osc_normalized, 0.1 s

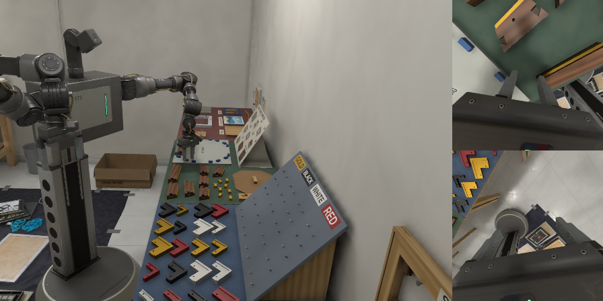R 449 -374 1172, 0 0 -100, 0 -100 0, 110. L 316 457 867, 0 0 -100, -27 -96 0, 42. Base. Camera 1412 -1010 1643, -47 80 -37, 85 52 5

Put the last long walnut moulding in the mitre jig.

[0.000, 0.000, 0.000, 0.000, 0.000, 0.000, -1.00, -0.001, -0.023, -0.003, -0.002, -0.001, -0.046, 0.24, 0.000, 0.000, 0.000]
